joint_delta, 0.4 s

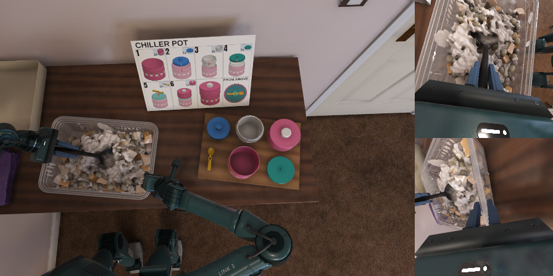R joints 103 70 -123 134 -117 34 88, 396 -163 948, 41 50 -77, -11 -81 -58, 16. L joints 81 43 -84 88 -64 69 -59, 491 100 980, -11 -60 -79, -99 15 3, 19. Torso joints 409. Base. Camera 263 -361 1904, 26 -1 -97, -6 -100 0

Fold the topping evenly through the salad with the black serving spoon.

R500498501500497502501484 L419553578468619489359490 B500500500
